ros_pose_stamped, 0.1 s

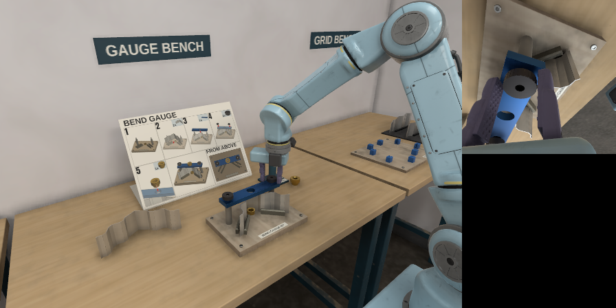R 510 48 110, 0 -1 -100, -83 -56 1, 38. Camera -10 550 492, 77 -51 -39, -56 -83 -3
pose: {position: {x: 0.5104, y: 0.0480, z: 0.1099}, orientation: {x: 0.883, y: -0.469, z: 0.001, w: 0.006}}
gripper: {position: 0.0382}

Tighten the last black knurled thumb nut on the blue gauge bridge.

pose: {position: {x: 0.5148, y: 0.0424, z: 0.1099}, orientation: {x: 0.962, y: -0.272, z: 0.001, w: 0.004}}
